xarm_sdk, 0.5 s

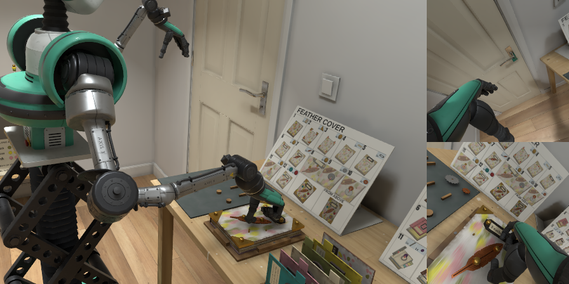R 429 -446 37, -1 1 -100, 99 -11 -1, 28, tips 16 17 107, 16 77 108, 7 43 74, -10 41 64, -22 40 57. L 537 259 382, 0 0 -100, -100 0 0, 96, tips 15 12 123, 21 -106 124, 4 -106 125, -13 -107 122, -28 -104 102. Base. Camera -260 -1100 651, 56 74 -38, 81 -58 7
right.set_servo_cartesian([429.0, -445.9, 36.9, -179.4, -0.5, 83.6])
right.set_gripper_position(250)
right.move_thumb(16.0, 16.9, 106.9)
right.move_index(16.5, 76.9, 107.7)
right.move_middle(6.5, 43.3, 73.7)
right.move_ring(-9.6, 41.1, 64.2)
right.move_little(-21.6, 39.7, 57.3)
left.set_servo_cartesian([536.9, 259.2, 382.4, 179.8, 0.0, -90.1])
left.set_gripper_position(850)
left.move_thumb(15.0, 12.0, 123.1)
left.move_index(21.1, -105.7, 124.2)
left.move_middle(4.0, -106.2, 125.3)
left.move_ring(-12.6, -106.9, 121.5)
left.move_little(-28.2, -104.4, 102.2)
base.move(0.0, 0.0, 0.0)

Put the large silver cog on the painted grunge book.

right.set_servo_cartesian([433.3, -438.6, 54.5, -179.4, -0.5, 83.6])
right.set_gripper_position(252)
right.move_thumb(16.1, 16.8, 106.5)
right.move_index(16.5, 76.9, 107.6)
right.move_middle(6.6, 43.0, 73.0)
right.move_ring(-9.6, 39.8, 65.7)
right.move_little(-20.7, 38.6, 59.8)
base.move(0.0, -0.1, 0.0)
